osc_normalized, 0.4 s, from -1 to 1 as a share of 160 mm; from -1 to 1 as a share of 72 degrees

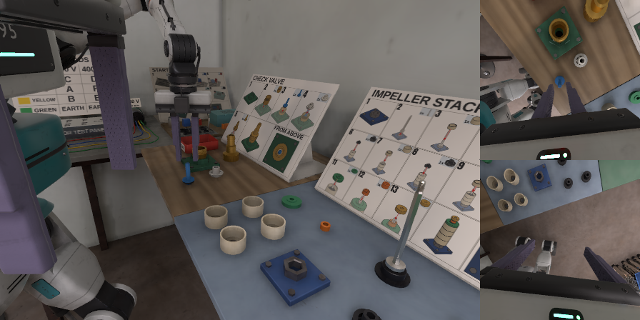R 357 -227 227, 0 0 -100, 0 -100 0, 128. L 360 216 83, 0 0 -100, 100 1 0, 32. Base. Camera 471 -412 330, 4 92 -38, 100 -4 2

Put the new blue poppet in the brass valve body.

[0.000, 0.000, 0.000, 0.000, 0.000, 0.000, -1.00, -0.003, -0.003, -0.186, 0.000, 0.000, 0.000, 0.51, 0.000, 0.000, 0.000]
